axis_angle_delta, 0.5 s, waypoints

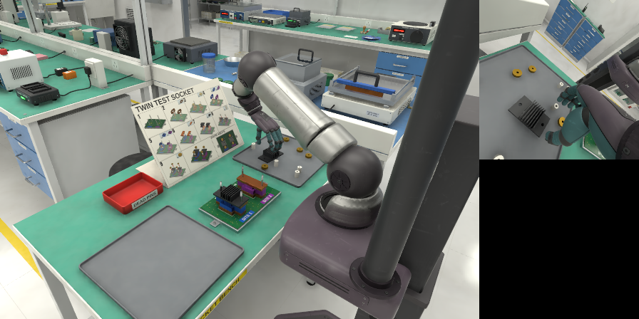R 478 -307 79, -1 0 -100, -100 -6 1, 67, tips 15 6 125, 21 88 125, 4 87 125, -12 87 122, -27 90 109. Base. Camera -96 616 680, 52 -67 -53, -79 -62 1

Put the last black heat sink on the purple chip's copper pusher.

position: 0.8 -3.7 -1.9; rotation: 0.02 -0.02 -1.00 10.1; gripper: 6.6; thumb: 0.0 0.0 0.0; index: 0.0 0.0 0.0; middle: 0.0 0.1 0.0; ring: 0.0 -0.1 0.0; little: -0.1 0.0 0.0
